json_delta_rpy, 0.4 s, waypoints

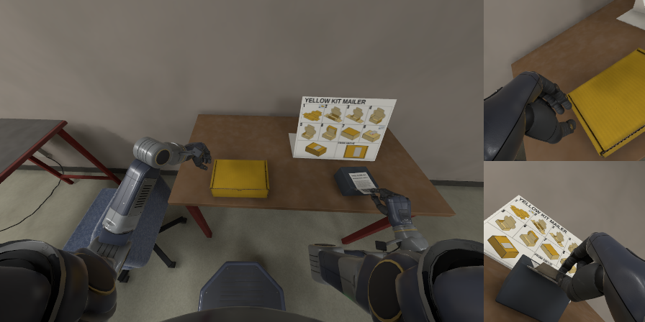R 403 -513 92, 86 2 -51, 51 1 86, 0, tips 16 43 121, 17 52 123, 6 44 64, -9 41 57, -21 41 52. L 491 137 163, 0 -26 -97, -98 18 -4, 16, tips 15 -31 125, 21 -62 126, 4 -62 125, -12 -63 122, -28 -65 109. Base. Head 0 52. Camera 110 -1 664, 62 0 -78, 0 -100 0

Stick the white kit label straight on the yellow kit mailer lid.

{"right": {"position": {"x": -8.9, "y": 0.9, "z": 43.7}, "rotation": {"roll": 0.0, "pitch": 0.0, "yaw": 0.1}, "thumb": {"thumb_x": 4.1, "thumb_y": 27.6, "thumb_z": -14.8}, "index": {"index_x": 6.0, "index_y": -26.9, "index_z": -16.0}, "middle": {"middle_x": 0.0, "middle_y": 0.7, "middle_z": -0.9}, "ring": {"ring_x": -0.7, "ring_y": 2.6, "ring_z": -1.5}, "little": {"little_x": 0.4, "little_y": 0.0, "little_z": 0.1}}, "left": {"position": {"x": -1.1, "y": 0.2, "z": 0.6}, "rotation": {"roll": -0.1, "pitch": 0.0, "yaw": 0.0}, "grip": 0.16, "thumb": {"thumb_x": -0.2, "thumb_y": 0.0, "thumb_z": -0.1}, "index": {"index_x": 0.0, "index_y": -0.2, "index_z": 0.1}, "middle": {"middle_x": 0.0, "middle_y": -0.4, "middle_z": 0.5}, "ring": {"ring_x": 0.0, "ring_y": 0.1, "ring_z": 0.0}, "little": {"little_x": 0.1, "little_y": -0.6, "little_z": 0.0}}}
